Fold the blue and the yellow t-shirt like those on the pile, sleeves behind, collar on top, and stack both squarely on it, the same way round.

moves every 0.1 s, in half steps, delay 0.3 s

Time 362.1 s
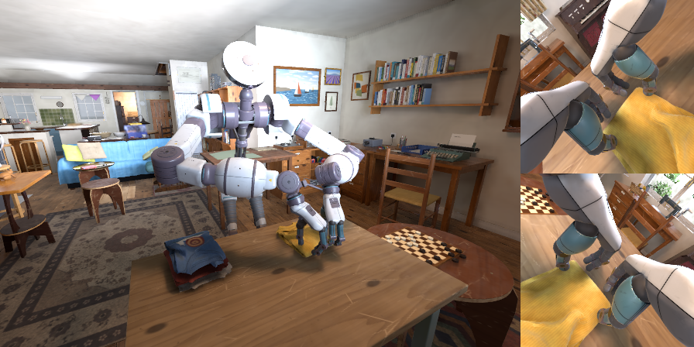C515 R541621437489599509580514441040t522528653i530588655m506588655e411548457 L563621451498599514483486598040t521472653i530412654m506411655e621567568

R500520500 L500518500
R500512500 L500512500
hold
hold
hold
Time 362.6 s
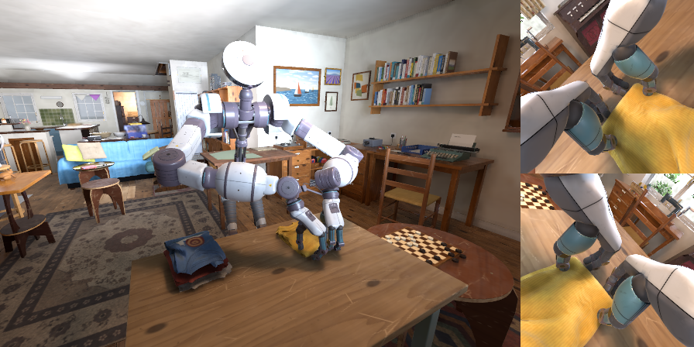C515 R541626437489599508580514441040t522528653i530588655m506588655e412551458 L563627451498599514483486598040t521472653i530412654m506411655e621568568

hold
hold
Rt499500500
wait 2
R500502500
R500506500t500501500m500499500 Li500499500m500501499
R500506500t500502500i500499500 Lt500499499
Rt501508499i500495499m500497499 Lt500495499i500502500m500503499
Rt500503500i500497500m500497500 Lt500498500i500501500m500501500
Rt501509498i500495499m500497499 L500500500497500500500t500498500i500504500m500503500
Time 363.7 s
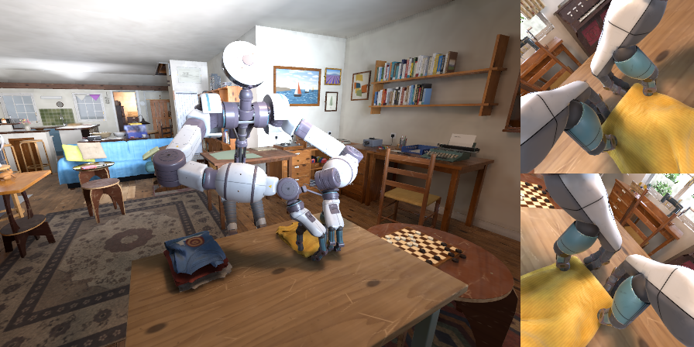C515 R541627437489599508580514441040t521528653i530588655m506588655e412551459 L563627451498599514483486598040t521472653i530411654m506412654e621568568

R499502498499500498500t501520494i500487497m500493498 Lt500498500i500504500m500503500
Rt503533489i499479494m501489496 L500502500t500497500
R500500500t503528490i499481494m501489497 Lt500497500i500504500m500503500
R502500499t502518494m500492498 Lt500499500i500501500m500500501
R502500499499500498500m500494499 L502502499497500500500t501486497i500509498m500504499
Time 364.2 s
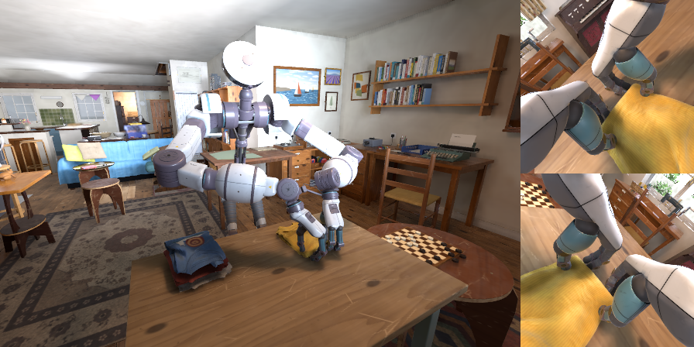C515 R541627437490599508580513441016t522543650i530577653m506582653e412551459 L563627451498599513483487598033t522469653i530415654m506416654e621568569

Rt502513495i500489497 Lt502472492i500517495m500509497
Rt501512496m500495499 Lt503466488i499522493m500512496
Rt501509498i500490498m500496500 Lt503474490i499517494m500510497
R500502500499500498500t501511497i500488497m500495499 Lt502478491i499515495m501508498
Rt501511497i500489497 Li500516495m501507498
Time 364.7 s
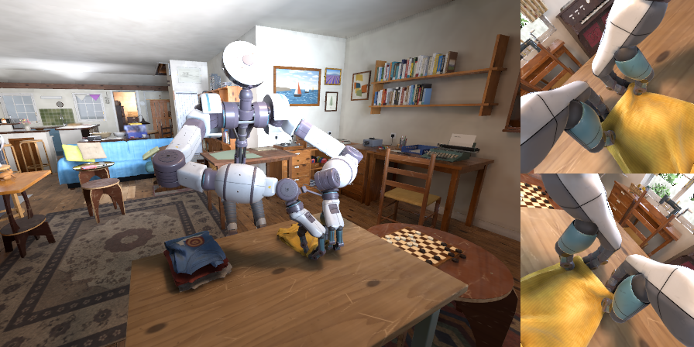C515 R541627437491599507580512441004t523550649i529575653m506575652e411552459 L563627450498599511483488598009t523453650i530427652m506422653e621568569

R499502498t501514495i500486496m500494498 L500502500497500500500t503477490i500517494m501508497
Rt501513495i500488496 Lt503476490i500518493m500509497
R500502500499500498500t502520492i500483494m501492497 Lt503475489i500518493
Rm501492497 Li500519493
Rt502524489i499480492m501491496 Lt503474489m500509497
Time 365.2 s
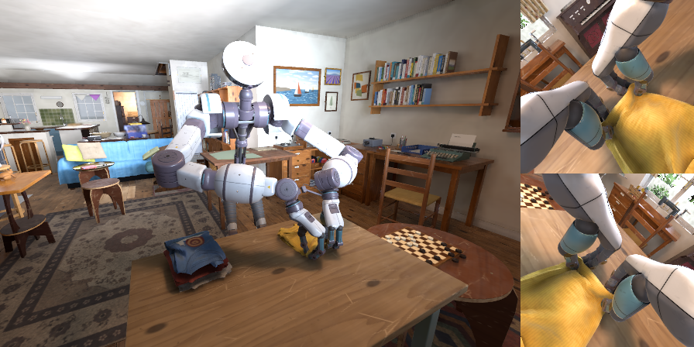C515 R541627437491599507580511441004t523550650i530574654m506574653e411552459 L563627450498599510483490598005t523452650i529427653m506427652e621568570

Rt502525489i499479492m500490496 L502502499497500500500i500519493
R500502497499498498500t502526489 Lt503473489i500520493
Ri499478491 Lt503472488i500520492m501509496
Rm501490496 Li499521492m501510496
Rt502527488i498477491m501489496 Lt503471488
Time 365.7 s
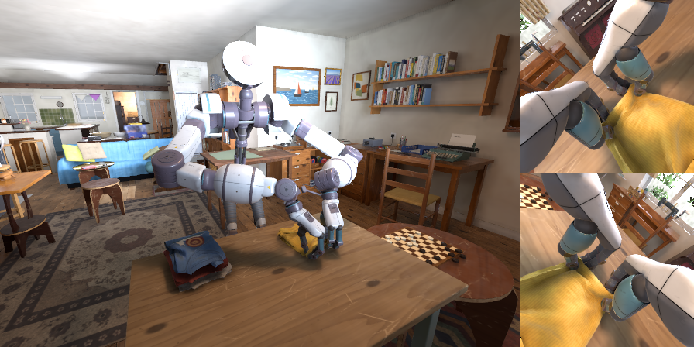C515 R541627437492600506580510441003t523550650i531574654m506573653e410552459 L564627450499600509483491598004t523453651i530428653m505428653e621569570

hold
Li500521491m501510496
Ri500476491 Lt503470487i501522491
Rm501489495 Lm501511496
R498496501497502500500t503528487i500476490 L500498500497500500500
R498482504495500496500 L498486504496500498500t502469487
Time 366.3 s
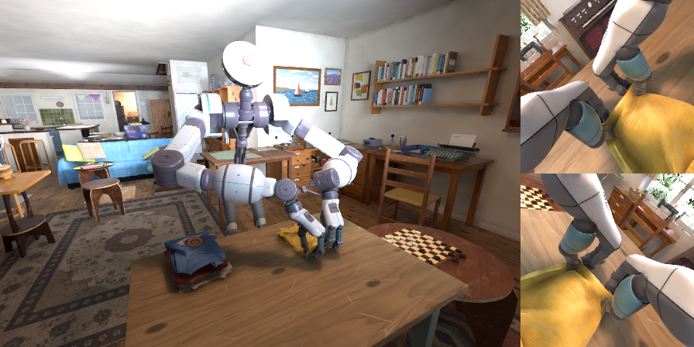C515 R542627437493600506581509442003t523550651i529574654m506572654e410552459 L564627450499600509483491598004t523453651i529428654m506429654e621569570

R496472505494500495500t502529487m500489495 L496476505495500496500m500511495
R495468504493500497500 L496468505492500496500i496522491
R494466509493500497500e485486496 L494466509492500496500t502468486m500512495
R494462512493500493500e479486498 L494464512491500494500i497523490
R492460513493500493500 L492462513491500494500i501524490
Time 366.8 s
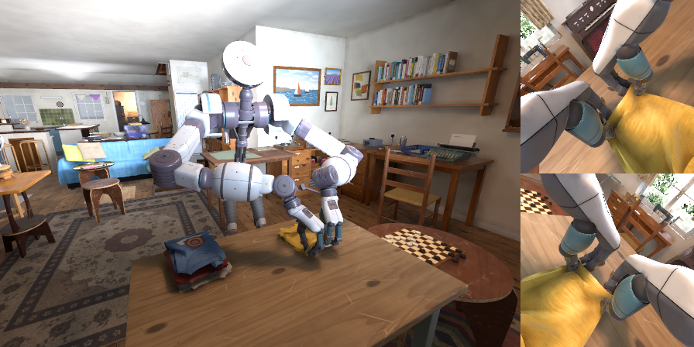C515 R541622437495600502581505441003t524550651i531573655m506572654e407551459 L563622451501600505483495598003t524453652i532429654m506429654e622568572

R492460513491500494500 L492460513489500495500m502512495
R494470512492500496500m501488495 L493470510492500496500t504467485
hold
L500498500
Ri498476490
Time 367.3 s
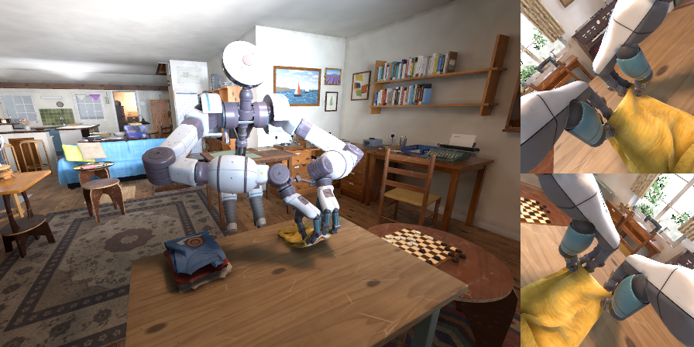C515 R539612440500600494580496441003t524550651i531574655m506572654e402549459 L561612454505600496483505598003t525454653i537431654m506430655e624566575

hold
Ri497476490
hold
L501498502
hold
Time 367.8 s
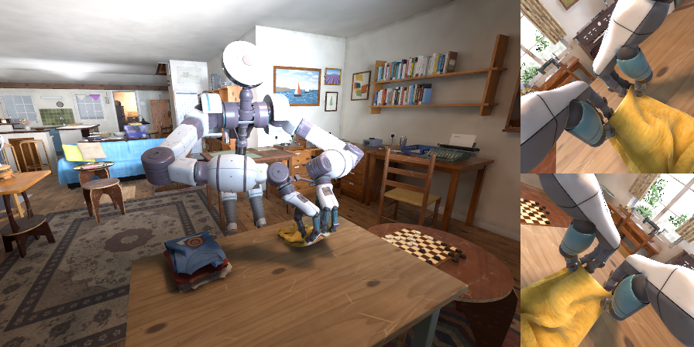C515 R539612440500600494580496441002t524550651i532573655m506572655e402549459 L561612454506600496483505598003t525454653i537432654m507430655e624566575

hold
hold
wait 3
R496484505499500498500 L496484505e506490498
R493468510498500497500 L494468509496500498500e510486500
R492458513495500496500 L492460513
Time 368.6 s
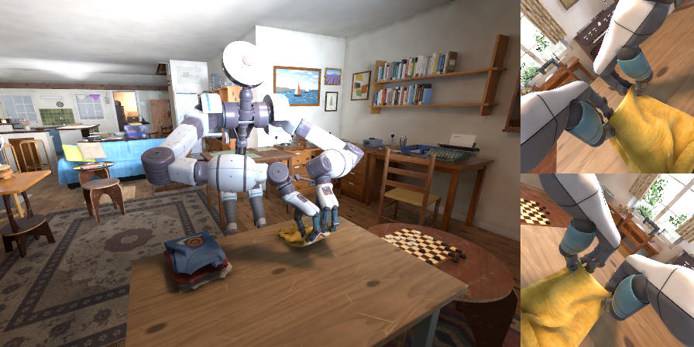C515 R539612440500600494580496441002t522550651i529574655m506571655e402549459 L561612454506600496483505598003t525454653i537432654m507430655e624566575

R492460513496500498500t503529487 L491462514496500498500
R493460510496500498500e489478495 L492460513496500498500
R494460512496500498500 L494462512496500498500
R492458513496500498500 L494460512496500498500
R494454512496500498500 L493456510495502496500
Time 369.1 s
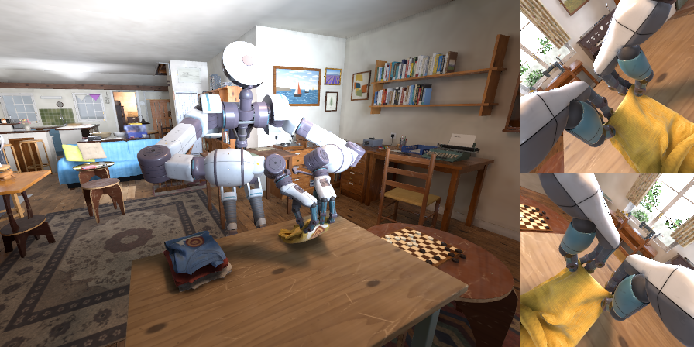C515 R537602443503599490580492441002t522550651i529574655m506572655e398546459 L559602457507599493483509598003t525454653i537432654m507430655e626563575

R493452510495500496500 L493454510496500495500
R493454510495500496500 L494454512496500495500
R493454510495500496500t503529487e490478497 L493454510495500496500e506482495
R494454509496500498500 L494452509495500496500e509480496
R497454507496500498500 L496454508496500498500
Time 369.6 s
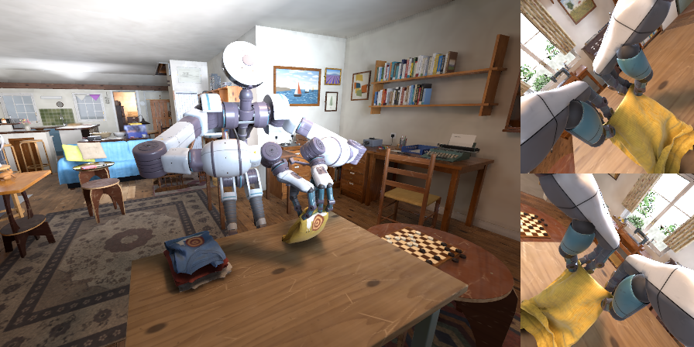C515 R535590446506599486580487442002t522550651i529574655m506572655e395542458 L558591460511599489483513598003t525454653i537432654m507430655e627560575

R498456504495500496500 L498456504496500498500m500513493
R500454500493500497500i500475490 L500454500495500496500
R500452500493500497500 L498454501495502496500
R500452500495500496500m500488494e498476494 L498454501495502496500
R496456498495500496500t503529487i500474489 L498454497495500496500
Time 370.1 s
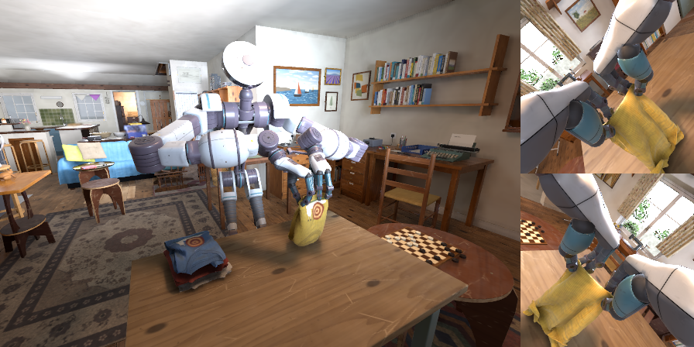C515 R535578447509598481580481442002t522550651i529574655m506572655e394537457 L557578461513598484483518597002t525454653i537432654m507430655e629556573

R484464485 L484462485495500496500e493492466
R470470470496498498500 L470472470496500498500e482500449
R463476460496498498500 L465476461496498498500e474506440
R462478458498500497500 L463478460495498496500e470508438
R465474459496500495500 L465474461
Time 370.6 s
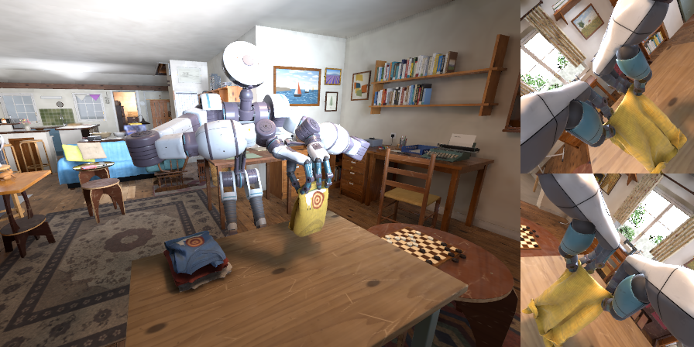C515 R532567444511597476579477444002t521550651i525574655m505571655e389531457 L554567458516597479484523596002t525454653i538431654m507430655e627554566

R465476461496500498500 L464478464498500497500
R465476461496500498500 L465474461495500496500
R463476460495500496500 L463478463495500496500
R455484461t505530487e451484518 L456482463496500498500
R447488462496498498500e446482522 L447488462496500498500e459500441
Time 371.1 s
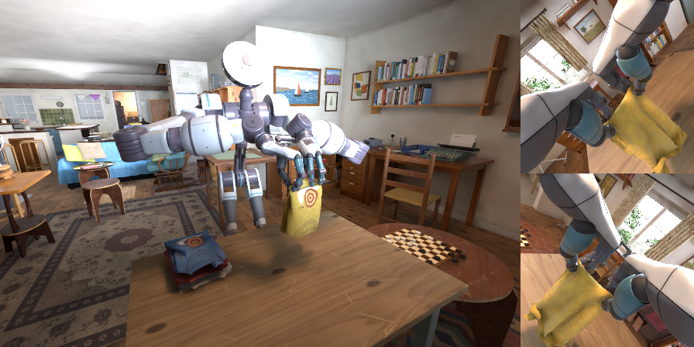C515 R523560433514595473579473445002t521550651i525574655m505571655e378527460 L545561447519595476484527595002t525453653i538431654m507430655e619555549

R442492461e443486527 L443490462496500498500e457498440
R442490461498500497500m502488494e446488527 L443490462496498498500e454498440
R442492461 L443492462e452500444
R442492461497500500500 L443492462496500498500e451500446
R443490459496498498500t504530486 L443492462e451496449
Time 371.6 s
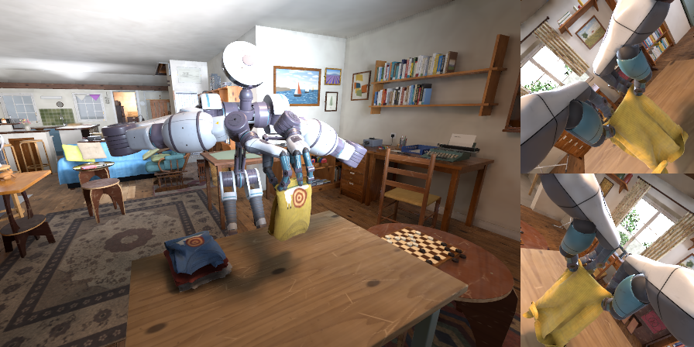C515 R509557423516594471579470447002t521550651i525574655m505571655e365523466 L531557437520594474484530594002t525453653i538431654m507430655e608555533

R443492462 L443492462496500498500e449496450
R442490461498500497500 L443488462496500498500e449494450
R442492461 L443492462496500498500e449494453
R443492459497500500500 L443492462496500498500e448492456
R445490461496500498500 L444490464496500498500e448490459
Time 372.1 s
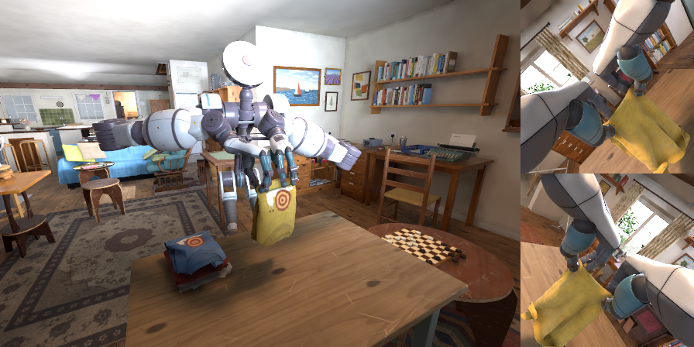C515 R494554412518593469579467448002t521550651i525574655m506571655e352520473 L516555427522593472484532593002t525453653i538431654m507430655e594554519

R445496466 L447496467496500498500e449492463
R445500468498498497500 L445498468496500498500e451494466
R445498468 L446498470496500498500e449494468
R442502468496500498500 L446502470496498498500e449494470
R446500470496500498500 L446500470e450492472
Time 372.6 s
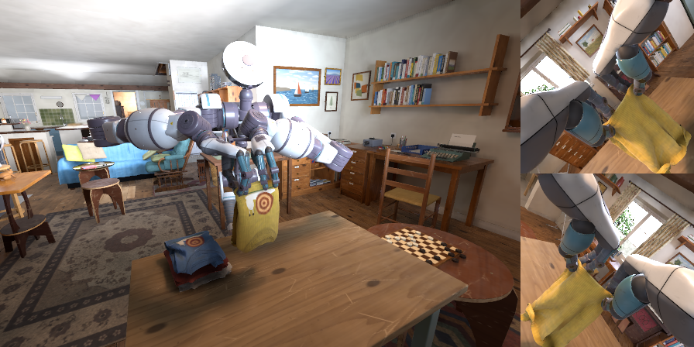C515 R481553403519592467579465449002t521550651i525574655m506571655e345518479 L502553418524592470484535592002t525453653i538431654m507430655e583553509

R445500468 L446500470496500498500e450492472
R448500469499498498500 L444502471e450494475
R447500467496498498500 L446500470496500498500e448492476
R445498468 L446498470e449490478
R443502469499500498500 L447502472497500500500e448492479
